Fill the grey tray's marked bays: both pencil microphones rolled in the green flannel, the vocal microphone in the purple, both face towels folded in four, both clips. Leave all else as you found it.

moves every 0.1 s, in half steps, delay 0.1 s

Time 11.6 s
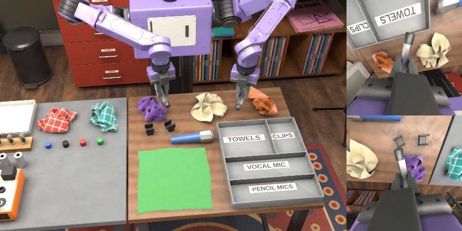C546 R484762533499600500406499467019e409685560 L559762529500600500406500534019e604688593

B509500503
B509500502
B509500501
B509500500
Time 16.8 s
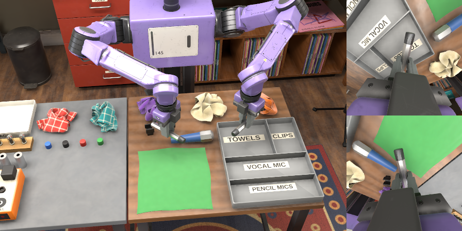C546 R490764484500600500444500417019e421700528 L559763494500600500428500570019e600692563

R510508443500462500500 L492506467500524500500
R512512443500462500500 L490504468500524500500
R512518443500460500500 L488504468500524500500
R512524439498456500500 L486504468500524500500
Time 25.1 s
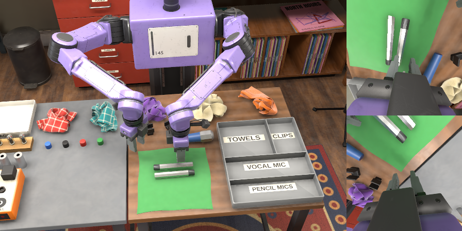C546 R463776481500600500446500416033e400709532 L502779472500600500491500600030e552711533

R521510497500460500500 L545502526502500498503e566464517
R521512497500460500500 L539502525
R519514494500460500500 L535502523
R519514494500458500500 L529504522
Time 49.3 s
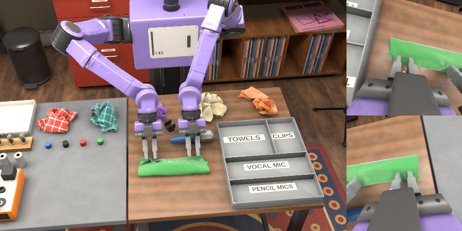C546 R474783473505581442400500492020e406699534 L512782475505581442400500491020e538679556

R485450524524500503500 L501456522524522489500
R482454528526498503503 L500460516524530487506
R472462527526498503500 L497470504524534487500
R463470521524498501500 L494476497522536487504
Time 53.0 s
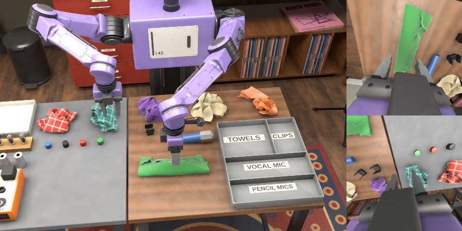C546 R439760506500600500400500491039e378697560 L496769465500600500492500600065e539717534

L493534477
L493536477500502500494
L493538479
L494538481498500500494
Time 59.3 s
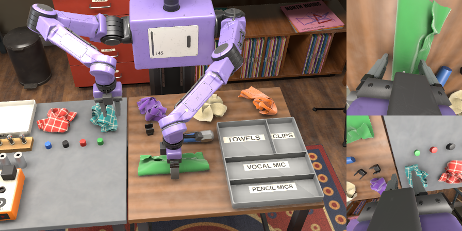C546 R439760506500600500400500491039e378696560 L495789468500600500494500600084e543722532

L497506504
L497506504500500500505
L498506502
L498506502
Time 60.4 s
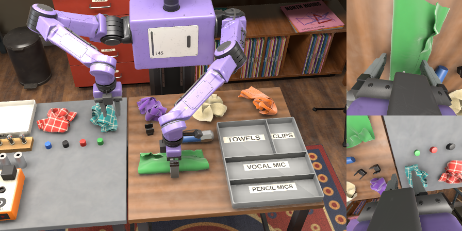C546 R439760506500600500400500491039e378696560 L495789470500600500494500600094e546720532

L499492494500496500494
L497488492
L497490490500498500494
L498494484
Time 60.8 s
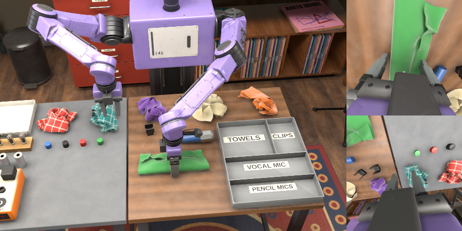C546 R439760505500600500400500491039e378696560 L495788470500600500492500600088e546719532

L499502480500500500494
L501510480
L500518486500500500494
L497516490
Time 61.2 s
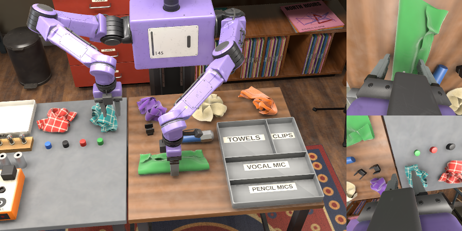C546 R439760505500600500400500491039e378696560 L495787468500600500492500600076e544720532

L497510492500500500494
hold
L499504494500500500494
hold
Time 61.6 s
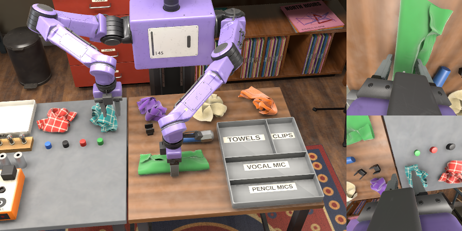C546 R439760506500600500400500491039e378696560 L495789468500600500492500600064e543721532

hold
hold
L499502494500500500497
hold
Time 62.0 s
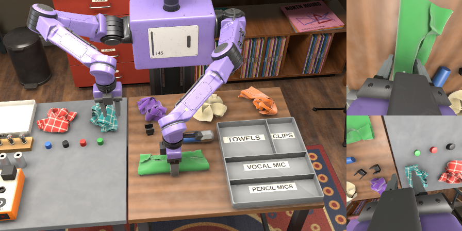C546 R439760506500600500400500491039e378696560 L495789468500600500492500600058e543721532

L499502494500500500497
hold
L497504494502500500497
hold
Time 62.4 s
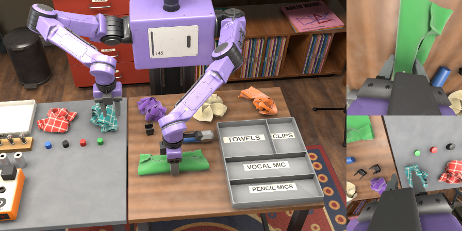C546 R439760505500600500400500491039e378696560 L495789468500600500492500600052e543721532

L497504494500500500497
hold
L499504494500500500497
hold
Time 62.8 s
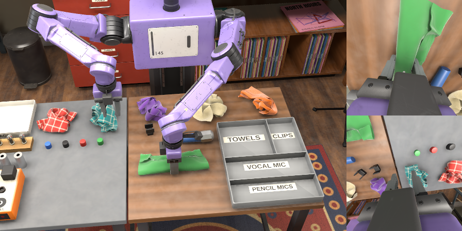C546 R439760505500600500400500491039e378696560 L495789468500600500492500600046e543721532

L499504492500500500497
hold
L499504494500500500497
L499504494500500500497
L499504494500500500497
L499504494500500500497
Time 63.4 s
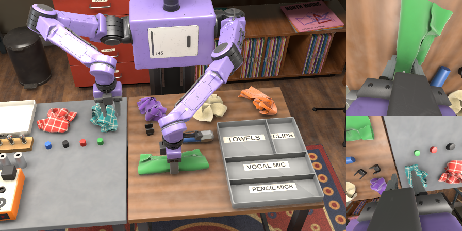C546 R439760506500600500400500491039e378696560 L495789468500600500492500600043e543721532

L499504494500500498497
L499504492500500498497
L499504492500500500497
hold
L499500494
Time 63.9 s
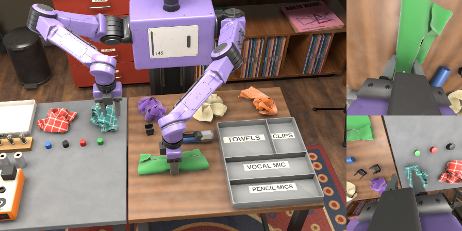C546 R439760506500600500400500491039e378696560 L495789468500600500492500600043e543722532

L499490494500500500497
L501476494500500500497
L501456494500500500497
L503444496500498500497
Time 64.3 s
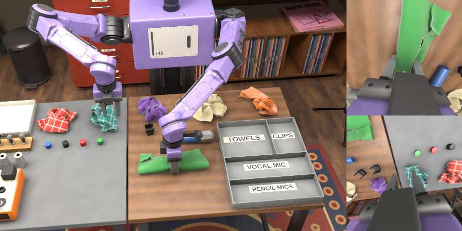C546 R439760505500600500400500491039e378696560 L495788468500600500492500600043e543720532

L505436497500498500497
L506438497500498498497
L510442497500496500497
L516448498502494500497
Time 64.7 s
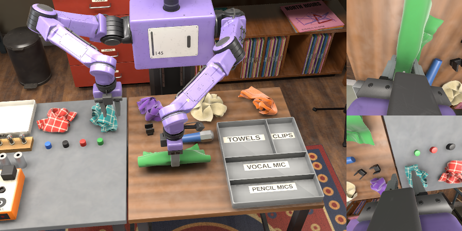C546 R439760505500600500400500491039e378696560 L496777468500600500491500600043e544715533

L526448500502490500497e539452509
L530450500502486500500e543454512
L532452500500484500497
L530458500500484500497
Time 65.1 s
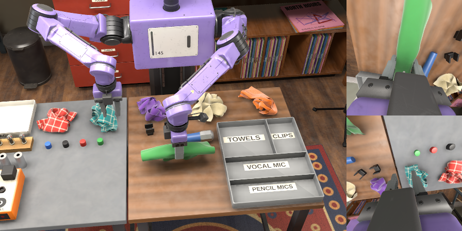C546 R439760505500600500400500491039e378696560 L500768469500600500486500599043e548710534

L524468499500488500497
L516480498500492500497
L508492497502496500497
L503498496502498500497
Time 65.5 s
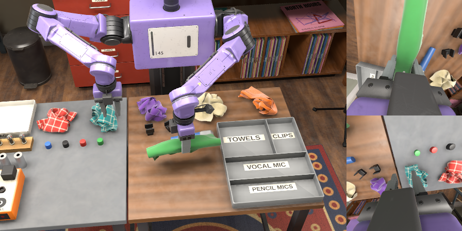C546 R439760506500600500400500491039e378696560 L504762469500600500479500598043e552706536

L501500496500500498497
L499500496500500498500
hold
L499502494500500500497
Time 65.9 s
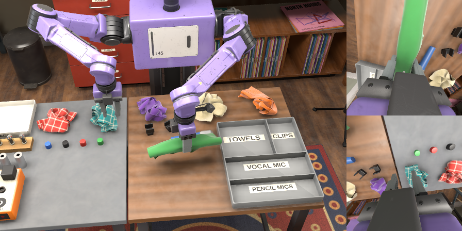C546 R439760505500600500400500491039e378696560 L505761470500600500478500597043e552705536

L499502494
hold
L499500496500500500497
L499500496500500500497
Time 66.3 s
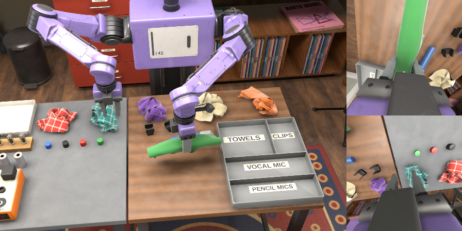C546 R439760505500600500400500491039e378696560 L505761470500600500478500597043e552705536

L499500496500500500497
L499502494500500500497
L499502494500500500497
L499502494500500500497
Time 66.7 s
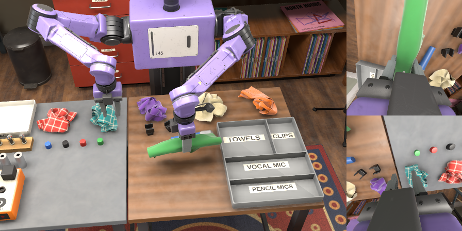C546 R439760505500600500400500491039e378696560 L505761470501600500478500597043e552705536

hold
hold
hold
hold
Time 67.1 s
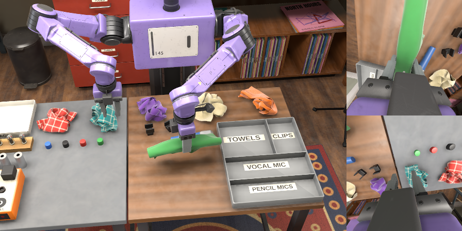C546 R439760505500600500400500491039e378696560 L505761469501600500478500597043e552705536

L503500496502498500500
L505500497502494500500
L511500495500488500497
L515498494500484500500
L521498495500480500497
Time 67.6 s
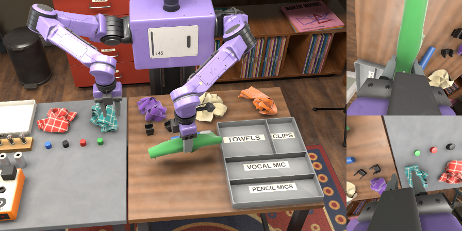C546 R439760505500600500400500491039e378696560 L506761470500600500474500596043e553705536

L525498495500474500497
L531498496500470500497
L533498496500466500497
L537496495500462500497
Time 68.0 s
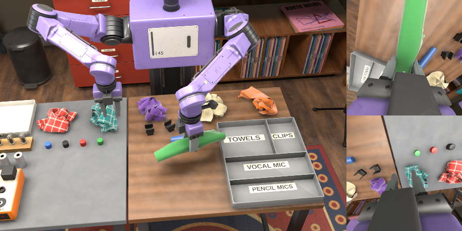C546 R439760505500600500400500491039e378696560 L509761470500600500462500592043e555703537

L539496495500458502497
L543496496500456500497e542470518
L545496496500454500497e542470520
L547498496502454500497
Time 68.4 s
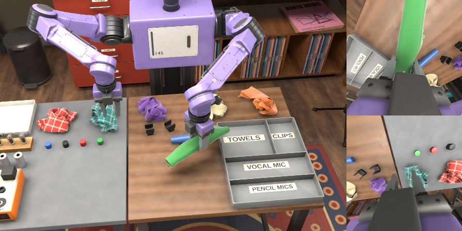C546 R439760505500600500400500491039e378696560 L517760470500600500439500579043e560700538

L547496496500452500497
L547496496500452500497
L547496496500450500497
L545498496500452500497
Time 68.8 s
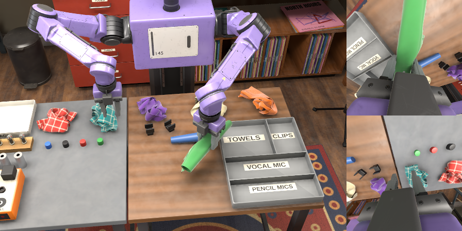C546 R439760505500600500400500491039e378696560 L525759470500600500419500559043e565698540

L545498496500452500497
L543500496500454500500
L541500495500456500497
L539500495500458500500
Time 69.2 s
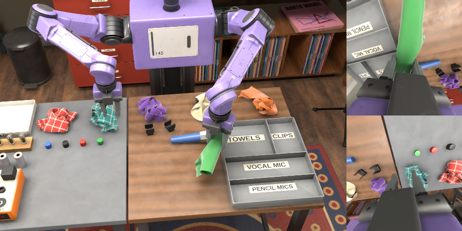C546 R439760505500600500400500491039e378696560 L532759470500600499406500534043e568695542

L539500495500458500500
L539500495500458500500e527476522
L541500495500456500497
L543500496500456500497
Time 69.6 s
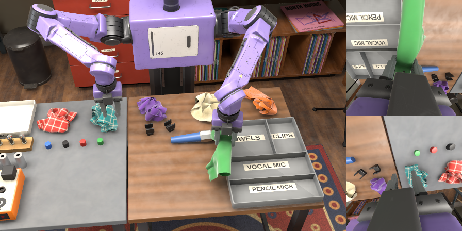C546 R439760505500600500400500491039e378696560 L538759470500600499401500513043e570693544

L543502496500456500497
L543502498502456500500
L541502497502454500497
L543500496500454500497
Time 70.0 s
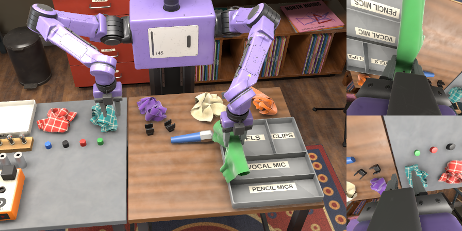C546 R439760505500600500400500491039e378696560 L546759470500600500401500483043e573692545

L543500496500452500497
L543500496500454500500
L543500496500452500497
L541500493500454500500e519480523
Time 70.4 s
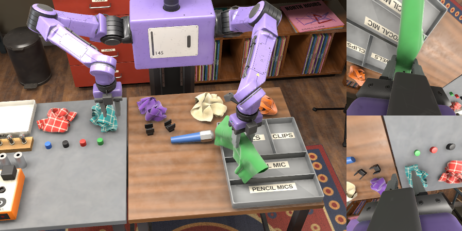C546 R439760505500600500400500491039e378696560 L553759470500600500408500460043e574690547

L539500495500454500497
L537502495500456500500
L537502495500456500500
L535502495500456500497
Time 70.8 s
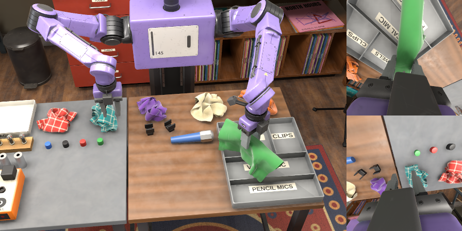C546 R439760505500600500400500491039e378696560 L559759469500600500422500437043e576690548

L533500494500456500497
L531500494500458500497
L529500494500460500497
L527502492500460500500
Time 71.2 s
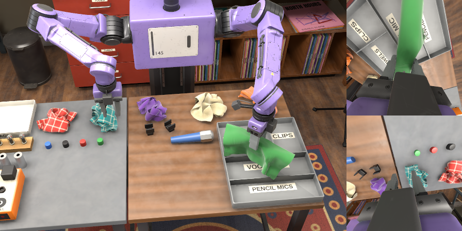C546 R439760505500600500400500491039e378696560 L566759469500600500443499418043e576689548

L527504492498460500497
L527508492496458499497
L525510491496456499497
L525512491496456499497e509482519
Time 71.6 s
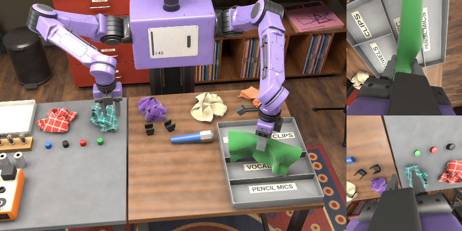C546 R439760505500600500400500491039e378696560 L570759469500600498465498406043e576689548

L526512489496456501497
L524514489496458501497
L521514491498460502500
L519514493498466500497
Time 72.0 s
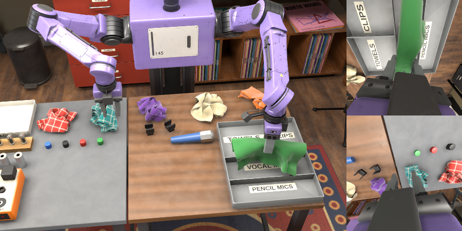C546 R439760505500600500400500491039e378697560 L574761468500600496490496401043e576689549

L515512492498472500500
L511510491498478500497
L509508493498486500497
L505504495500492500497
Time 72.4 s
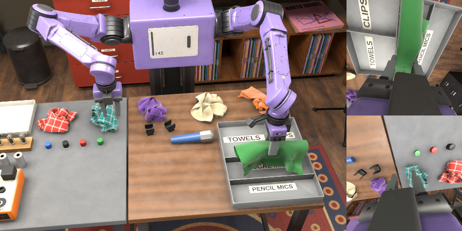C546 R439760505500600500400500491039e378696560 L577763467501600495506495400043e576689548

L503502496500496500497
hold
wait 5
L501508492
L501516490498500500500
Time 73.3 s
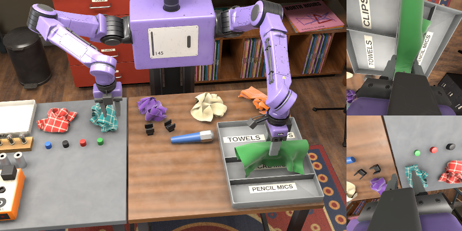C546 R439760505500600500400500491039e378696560 L577764467501600495509495401043e576689548

L502528484496500499500
L502536482492500499497
L503540478492500499500
L503540474490502499500
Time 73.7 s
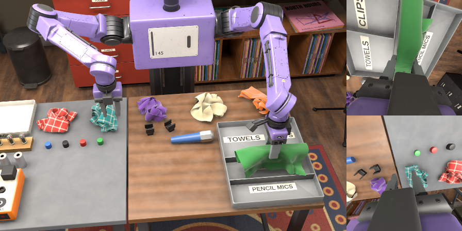C546 R439760505500600500400500491039e378696560 L577766466501600493509493401043e576691547

L504532470490500499500
L503526466490500499500
L503520460490500499500
L504518454490500501500
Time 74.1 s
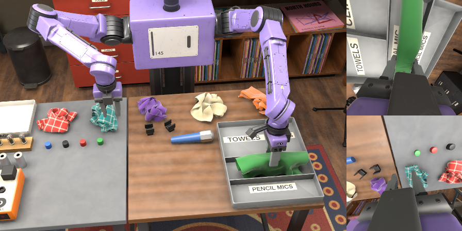C546 R439760505500600500400500491039e378696560 L578773462502599487508487401043e575693545

L505516450490500501500
L505514446490500499500
L503510446490500499500
L503508446490500499500
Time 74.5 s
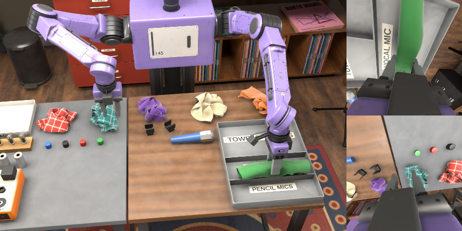C546 R439760505500600500400500491039e378696560 L579776454501598482508482402043e575699542

L503506446490500499500
L506508444490500499500
L505512446492500499500
L505518450494500499500
